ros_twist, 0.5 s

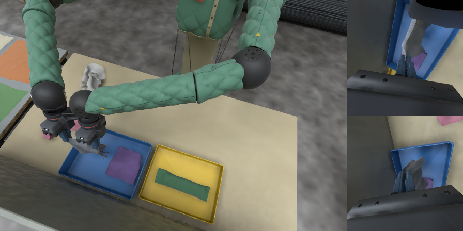R 955 -354 213, 44 -1 -90, -90 -7 -44, 6. L 944 -231 213, 44 0 -90, -90 -7 -44, 3. Base. Camera 988 84 847, -39 -9 -92, -31 95 4

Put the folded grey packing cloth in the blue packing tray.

right_twist: {linear: {x: 0.122, y: -0.027, z: -0.044}, angular: {x: 0.07, y: -0.09, z: -0.12}}
right_gripper: {position: 0.007}
left_twist: {linear: {x: 0.139, y: -0.027, z: -0.044}, angular: {x: 0.07, y: -0.10, z: -0.13}}
left_gripper: {position: 0.000}
cmd_vel: {linear: {x: 0.000, y: 0.000}, angular: {z: 0.000}}
